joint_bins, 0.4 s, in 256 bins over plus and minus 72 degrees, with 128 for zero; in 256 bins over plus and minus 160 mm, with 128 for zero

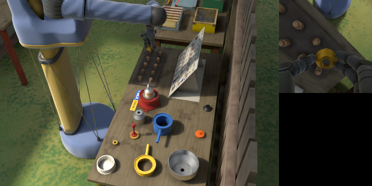R joints 80 -5 -113 93 -69 -11 69, 552 242 86, 0 0 -100, -49 87 0, 51, tips 0 -37 176, 15 36 178, -15 36 178. Torso joints 880. Base. Camera 699 -1681 1507, -9 70 -71, 100 9 -4

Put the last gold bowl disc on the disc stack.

134 142 130 145 125 131 129 60 128 128 128 128 128 128 128 128 128 128 128 128 128
